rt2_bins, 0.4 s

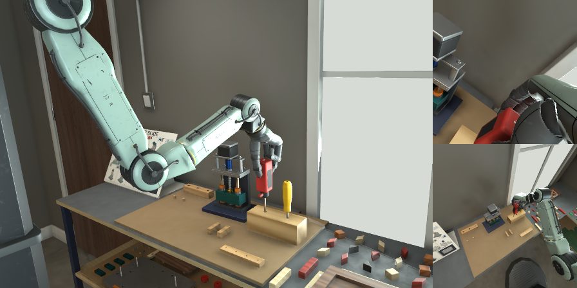R 664 -40 236, 0 0 -100, 99 11 0, 36, tips 20 28 148, 31 83 150, 9 83 150, -13 51 68. Base. Camera -233 -786 641, 66 71 -26, 72 -69 -6

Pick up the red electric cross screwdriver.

0 129 130 154 128 128 128 208 128 128 128 128 128 128 128 128 128 128 128 128 128 128 128
